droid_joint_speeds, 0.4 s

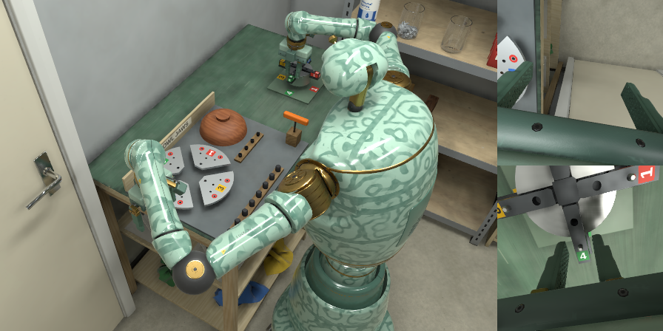R joints 96 67 -83 98 125 -113 -27, 506 -394 98, 0 0 -100, -100 -9 0, 31. L joints 64 75 -32 113 150 -149 94, 422 420 168, -1 0 -100, -1 100 0, 110. Torso joints 247. Base. Camera -203 908 1178, 38 -56 -74, -81 -59 2

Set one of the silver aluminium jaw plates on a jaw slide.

[0.25, -0.03, 0.00, -0.05, 0.32, -0.35, 0.18, 0.72, 0.00, 0.00, 0.00, 0.00, 0.00, 0.00, 0.00, 0.00, 0.000, 0.000, 0.000, 0.000]
